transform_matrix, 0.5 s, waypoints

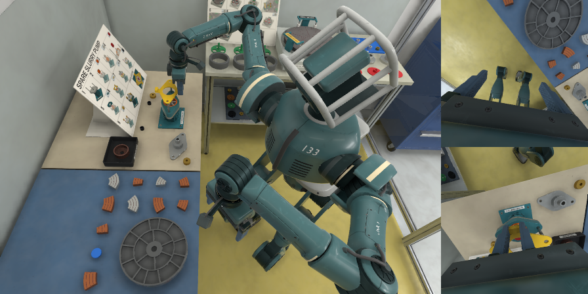R 199 -499 170, -1 1 -100, 59 81 0, 21. L 413 56 247, 0 0 -100, 0 -100 0, 110. Base. Camera 627 235 889, -42 -45 -79, -79 61 8
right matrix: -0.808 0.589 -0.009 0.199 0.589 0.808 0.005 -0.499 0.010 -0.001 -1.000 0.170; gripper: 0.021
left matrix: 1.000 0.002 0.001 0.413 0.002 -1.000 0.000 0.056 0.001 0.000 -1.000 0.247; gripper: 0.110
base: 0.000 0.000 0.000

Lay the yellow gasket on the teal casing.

right matrix: -0.809 0.588 -0.006 0.198 0.588 0.809 0.006 -0.499 0.009 0.001 -1.000 0.163; gripper: 0.000
left matrix: 1.000 0.002 0.001 0.413 0.002 -1.000 -0.001 0.056 0.001 0.001 -1.000 0.247
